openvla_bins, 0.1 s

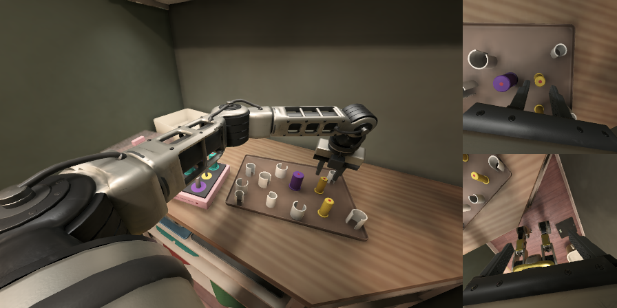R 283 124 111, 0 83 56, 72 39 -58, 110. L 315 65 508, 13 68 72, 85 29 -43, 39. Base. Head 44 34. Camera 435, 0 -83 -56

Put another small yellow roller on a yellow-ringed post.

128 128 128 128 128 128 255 128 132 132 128 128 128 91 128 128 128 128 128
